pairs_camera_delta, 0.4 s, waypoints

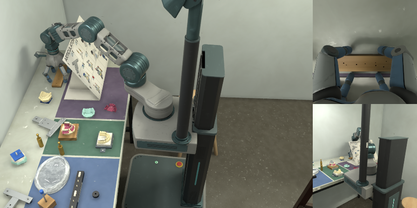R -551 -164 1859, -2 71 70, 72 -48 50, 101, tips 0 -60 157, 60 0 157, 0 60 157, -60 0 157. Base. Camera 1221, 2 -71 -70

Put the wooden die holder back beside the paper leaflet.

position x=-1 y=-23 z=-61 grip=-1 thumb thumb_x=+0 thumb_y=+0 thumb_z=+0 index index_x=-1 index_y=+0 index_z=+0 middle middle_x=+0 middle_y=-1 middle_z=+0 ring ring_x=+0 ring_y=+0 ring_z=+0 | base forward=+0 left=+0 turn_left=+0.0
